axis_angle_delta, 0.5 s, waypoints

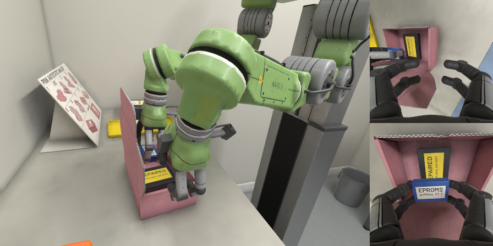R 557 128 103, 13 2 -99, -17 98 -1, 65, tips 18 -42 145, 18 39 142, -18 40 142, -18 -41 142. L 516 301 151, 6 -43 -90, -14 89 -43, 43, tips 19 30 130, 18 -29 130, -18 -29 131, -18 29 131. Base. Camera 598 630 410, -26 -89 -39, -97 25 7

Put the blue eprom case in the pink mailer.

right position: 0.6 2.0 -6.2; rotation: 0.41 -0.65 -0.64 0.8; gripper: 5.0; thumb: 0.0 1.1 -0.1; index: 0.0 -1.7 -0.4; middle: 0.0 -1.5 -0.2; ring: 0.0 1.8 -0.4
left position: 0.0 0.0 0.0; rotation: -0.75 0.63 -0.17 0.1; gripper: 4.3; thumb: 0.0 -0.1 0.0; index: 0.0 0.0 0.0; middle: 0.0 0.0 -0.1; ring: 0.0 0.0 -0.1
base: 0.0 0.0 0.0
